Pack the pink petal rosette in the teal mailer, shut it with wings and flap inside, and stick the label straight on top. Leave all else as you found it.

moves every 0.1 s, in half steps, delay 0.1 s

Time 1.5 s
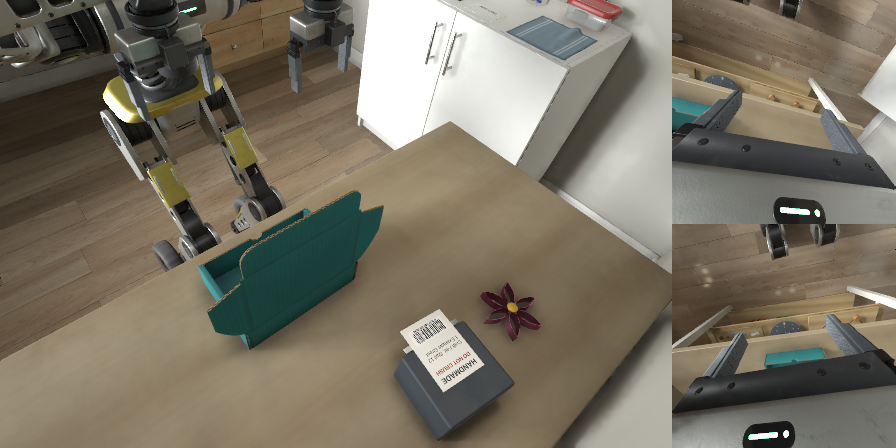C552 R438608398500600500573500568110e375565364 L497614432500600500573500568110e527576496

hold
B504500497
B516500489
B531499478
B545499469
L500502496 B553498463
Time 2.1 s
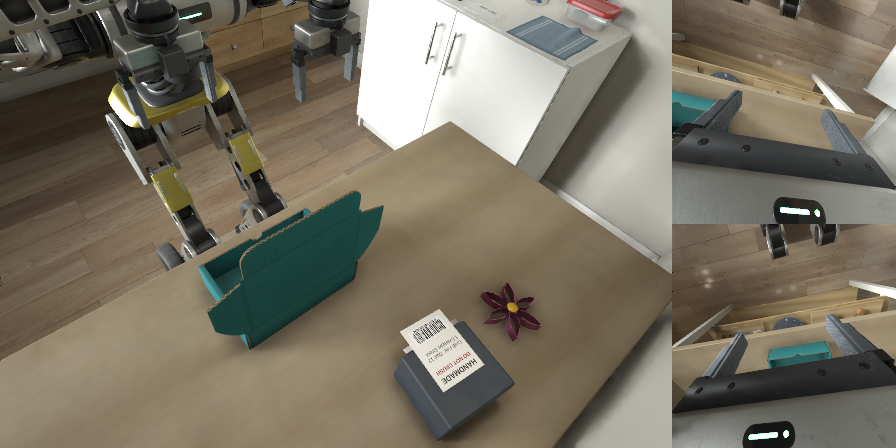C552 R440608390500600500576500565110e376565360 L501614421500600499576500565110e532576487

B557498461
R498500499 B555498462
B549499466
B538499473
B524499482
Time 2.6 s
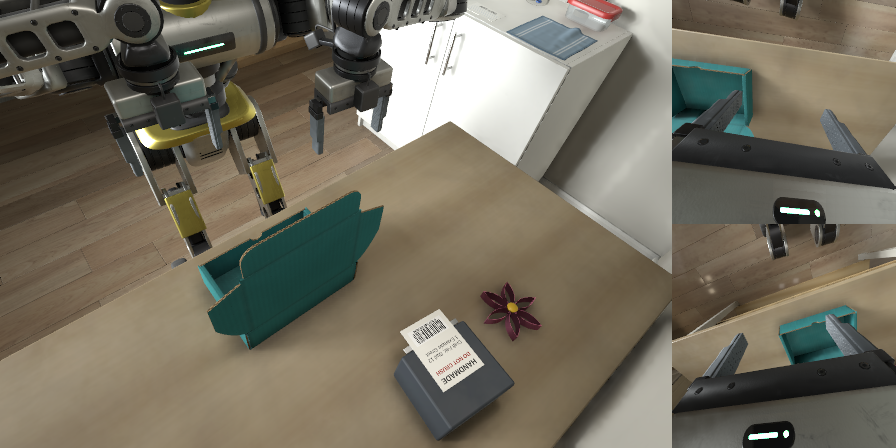C552 R446608362500600500585500553110e378565340 L511614383500600500585500553110e552576440

L500498504 B510500493
hold
hold
hold
hold
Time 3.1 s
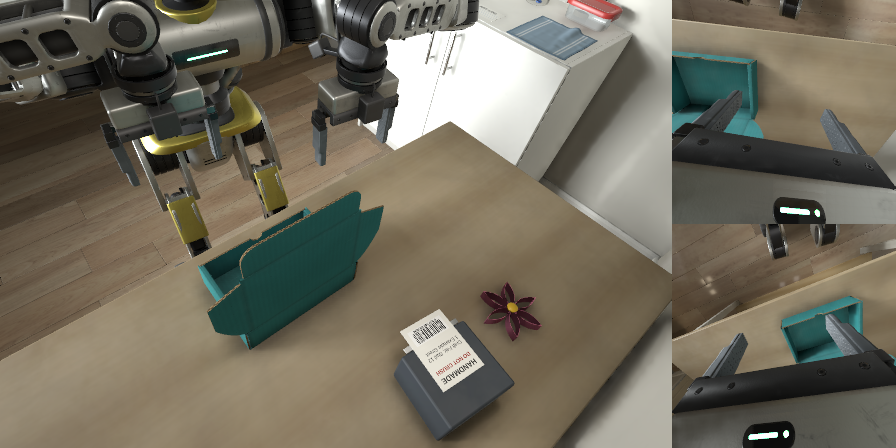C552 R446608360500600500586500552110e378565339 L511614381500600500586500552110e554576437

hold
R503498492502506497497 L509504496498488499500
R506498483506512494490 L522508490497474498495
R511496471511522490500 L539516482494452499500
R515494460513532487492 L555522475491432499490
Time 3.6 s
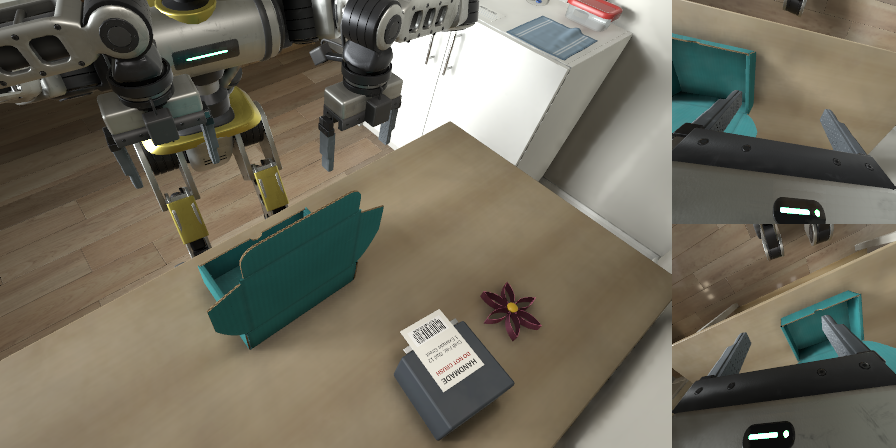C552 R447607357503600503589496546100e377566338 L515615379501600498577501563105e554576438

R518494452516538486500 L564524474488422500500
R517492450518538486491 L567524471487420502496
R517492450521538485500 L567524468486418503500e507508519
R519492451522538488492 L565524467486418503495
R520492449524538489500 L565522467485418505500
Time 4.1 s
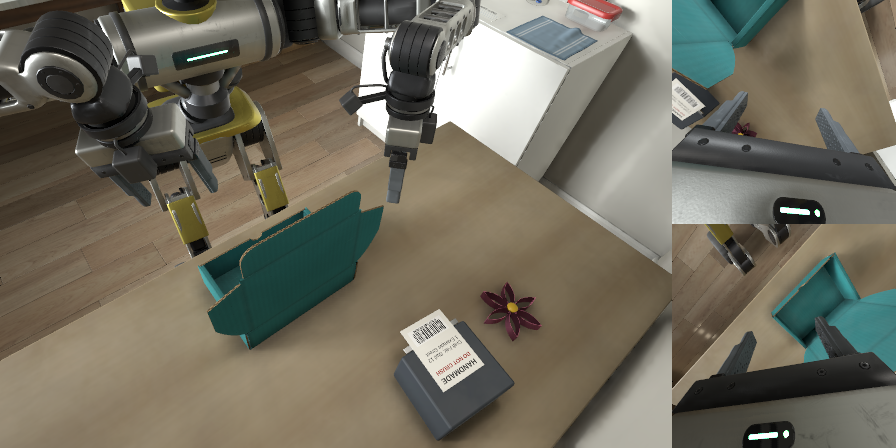C552 R452605342522596518597477505075e371572337 L534622370505599488505512599091e557580443

R520492449525538490492e497510498 L566526466484420507496
R517492450527536491500e499508497 L564526465483420508500
R519488451526534493492 L564524465482420510495
R519490451528534494500 L564524465481420512500
R521490452529534495491 L563528464481420512496
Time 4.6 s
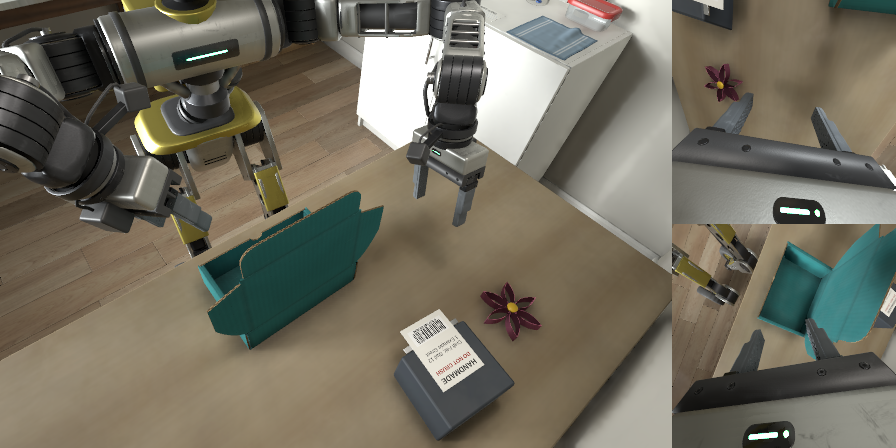C552 R458602328538587531590473466059e372575336 L552629360509597478433523571082e558585444

R521490452529534495500 L561528463482420514500
R521490452531532496492 L559530461481420516495
R523488451534530495500 L559532461478422517500e498514485
R527488453533530497493 L558532460477424519496e497514486
R533490462533528499500 L557530462477426521500
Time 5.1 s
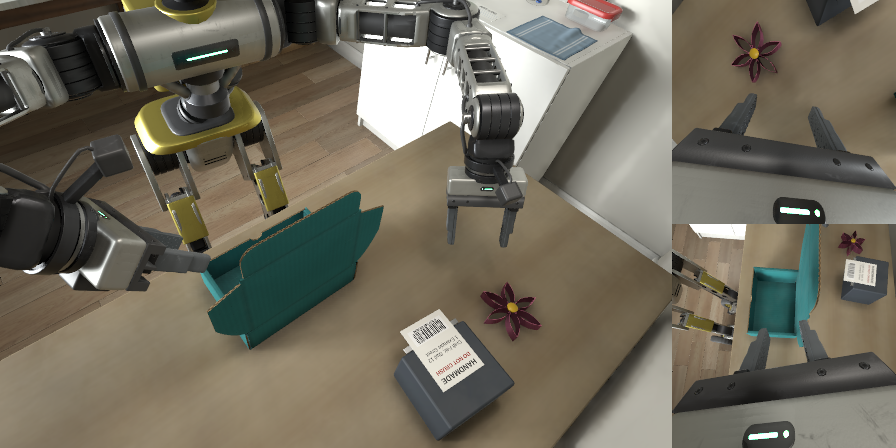C552 R464599315552574543574486434035e380578333 L569638350514594468401515501069e557589439

R539490472532524498497 L552526466480432521500
R532494482524518499500 L539520475483448516500
R522496490514512500500 L522512483489468510500
R510498495507506500500 L511504493495484504500
R503498499
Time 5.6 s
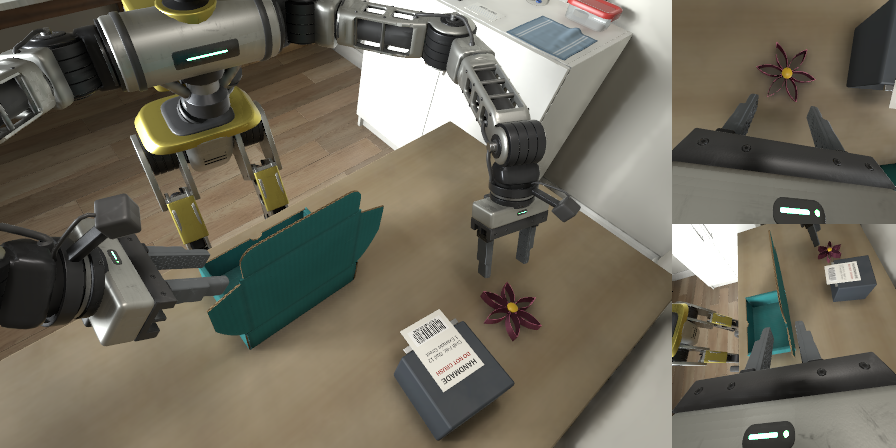C552 R471598310560564548563500422032e388580332 L578643344516591463409500459069e556593435

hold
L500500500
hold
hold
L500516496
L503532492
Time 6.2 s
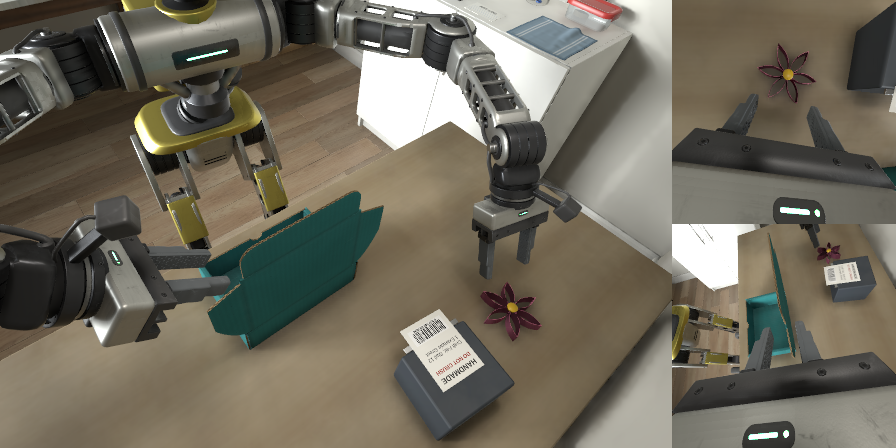C552 R471597310560564548563500422032e387580332 L578643343517591463409500459069e556594435

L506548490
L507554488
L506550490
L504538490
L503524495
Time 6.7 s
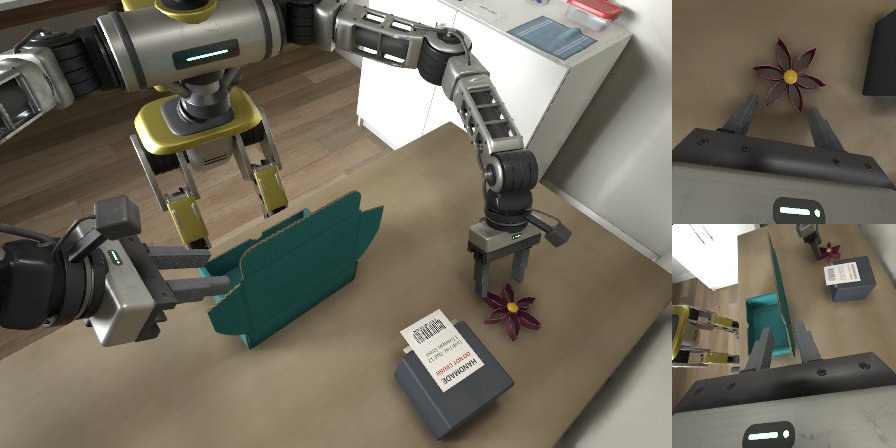C552 R471597310560564548563500422032e387580332 L580656341517591463409500459069e554600431

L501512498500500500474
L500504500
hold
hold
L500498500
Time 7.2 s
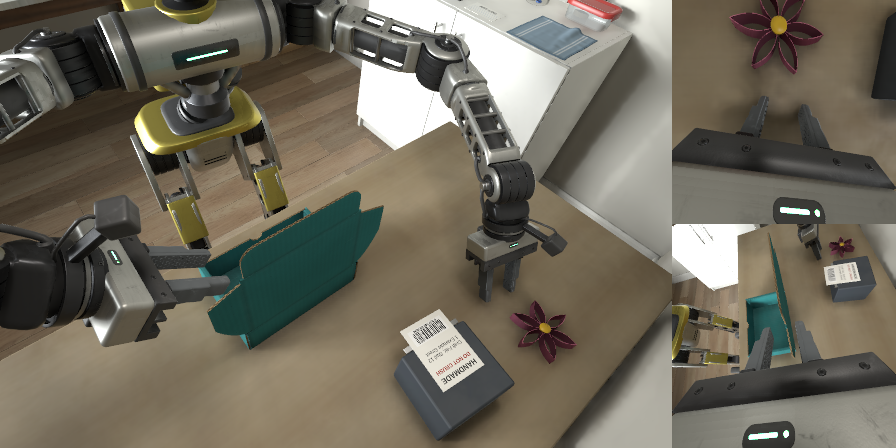C552 R471597310560564548563500422032e387580332 L580658340517591463409500459043e554600430

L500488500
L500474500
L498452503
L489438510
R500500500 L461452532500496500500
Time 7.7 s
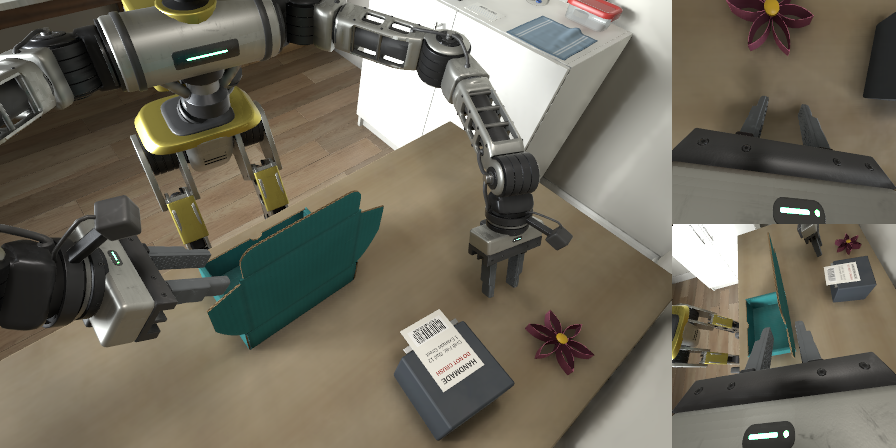C552 R471597310560564548563500422032e387580332 L579651341517591463409500459043e555596432

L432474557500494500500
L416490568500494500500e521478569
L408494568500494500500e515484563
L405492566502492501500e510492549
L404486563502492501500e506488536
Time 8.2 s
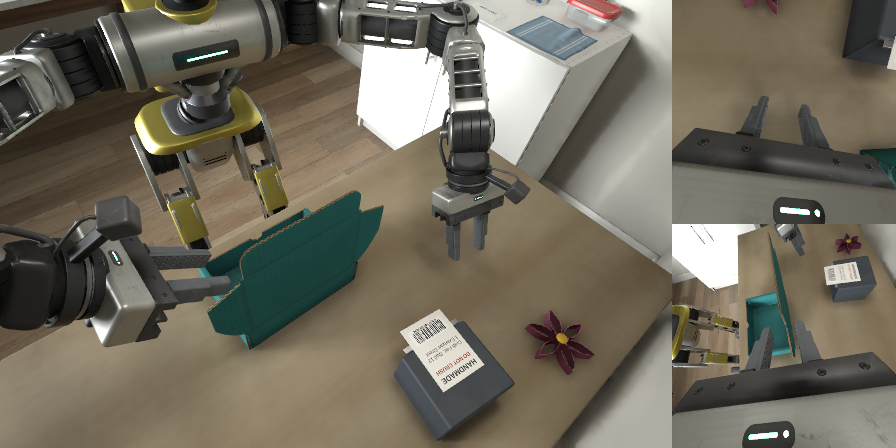C552 R471598310560564548563500422032e388580332 L559645356519591464411500454043e560592449

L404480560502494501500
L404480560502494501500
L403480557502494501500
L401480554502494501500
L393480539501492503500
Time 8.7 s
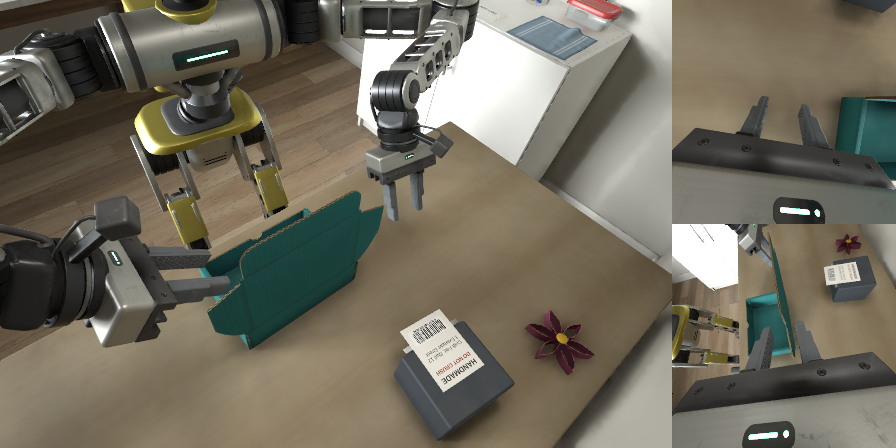C552 R471597310560564548563500422032e388580332 L533639373521591465414500449043e560588452

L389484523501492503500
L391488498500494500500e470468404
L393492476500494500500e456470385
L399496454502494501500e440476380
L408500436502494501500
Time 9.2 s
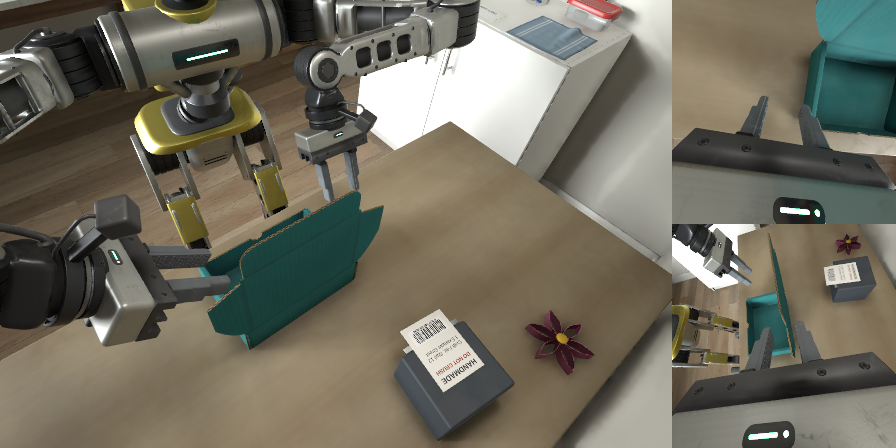C552 R471597310560564548563500422032e388580332 L506635375523591466417500444043e554582433

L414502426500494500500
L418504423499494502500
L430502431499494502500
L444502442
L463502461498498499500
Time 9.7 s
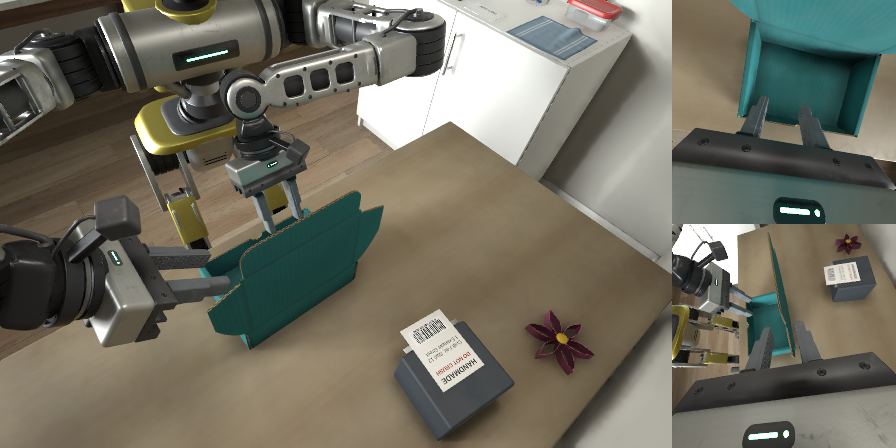C552 R471598310560564548563500422032e388580332 L481636355525592469422500438043e530581404

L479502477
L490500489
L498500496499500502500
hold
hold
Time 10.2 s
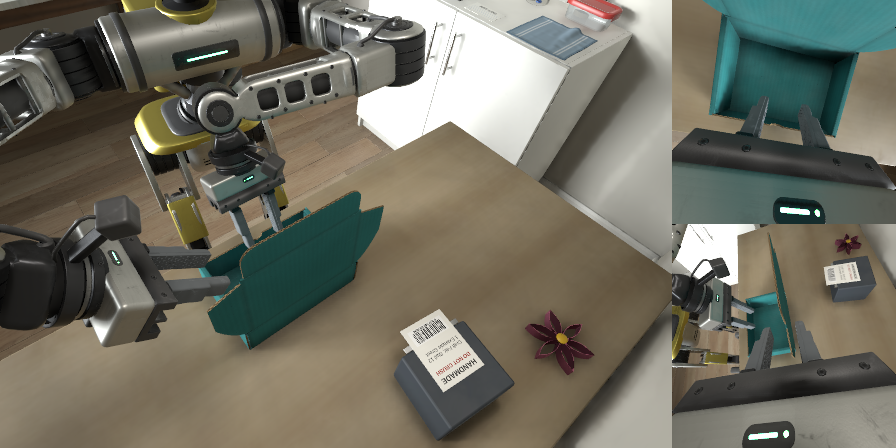C552 R471597310560564548563500422032e388580332 L477636350525591468422500437043e527581401

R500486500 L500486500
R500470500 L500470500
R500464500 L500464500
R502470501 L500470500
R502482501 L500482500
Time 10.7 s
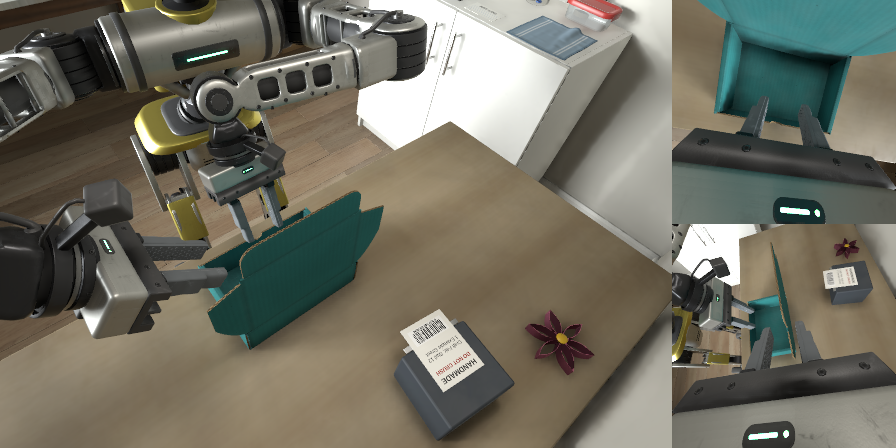C552 R471592310560564548563500422032e390577333 L477630350525591468422500437043e526578402

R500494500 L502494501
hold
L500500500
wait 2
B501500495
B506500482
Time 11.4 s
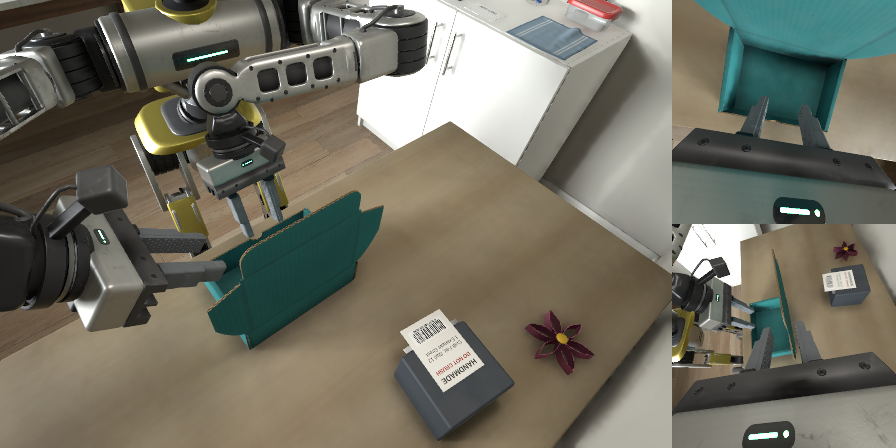C552 R471590310560564548563500422032e390577333 L477629350525591468422500437043e526578402

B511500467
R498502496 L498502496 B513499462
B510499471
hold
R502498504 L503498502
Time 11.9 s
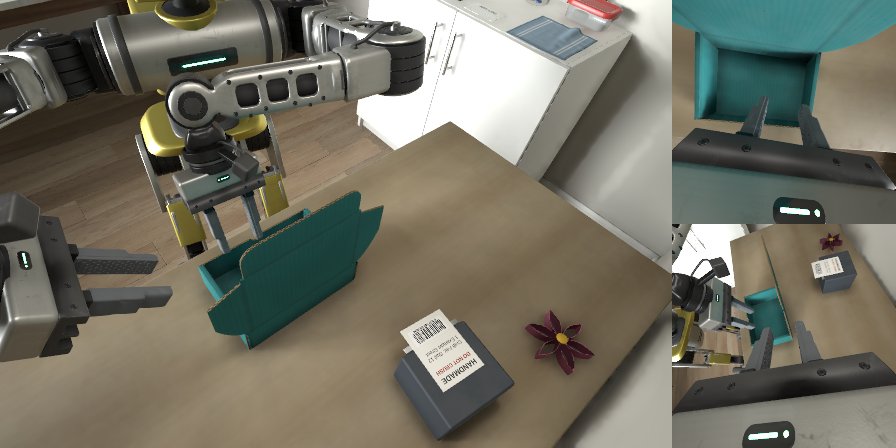C552 R458590302565564541554500416032e381577333 L469629341522591466416500446043e523578387

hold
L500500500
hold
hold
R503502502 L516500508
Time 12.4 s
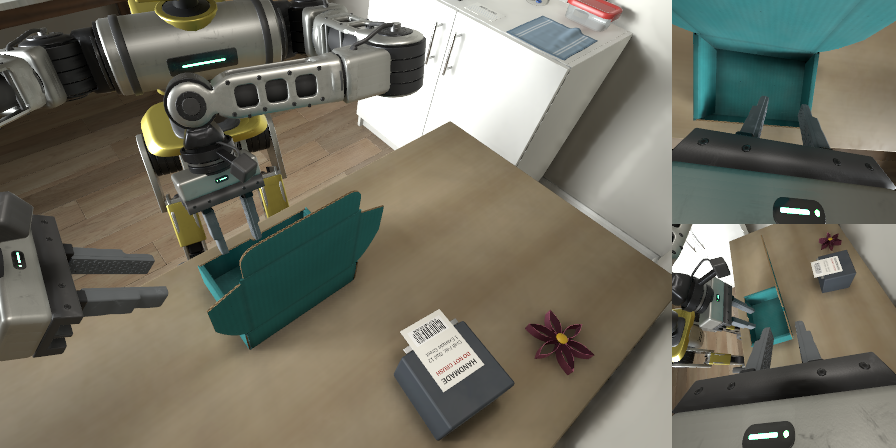C552 R459590303564564542554500416032e381577333 L469629342522591466416500446043e524578388

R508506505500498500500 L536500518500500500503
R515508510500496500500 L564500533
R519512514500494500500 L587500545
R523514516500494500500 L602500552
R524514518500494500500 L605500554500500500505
